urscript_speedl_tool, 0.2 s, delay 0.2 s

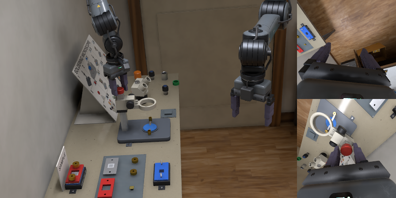R -196 814 1521, 0 100 0, -73 0 -68, 43. L 241 714 1094, 0 100 0, 80 0 -60, 94. Base. Camera 1027, -5 49 87, 100 10 0

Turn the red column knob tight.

speedl(in_tool([0.000, -0.002, 0.000, 0.00, 0.00, 0.00]), a=5) # right
rq_move(183) # right
speedl(in_tool([0.000, 0.000, 0.000, 0.00, 0.00, 0.00]), a=5) # left
rq_move(0) # left
set_base([0.000, 0.000, 0.00])
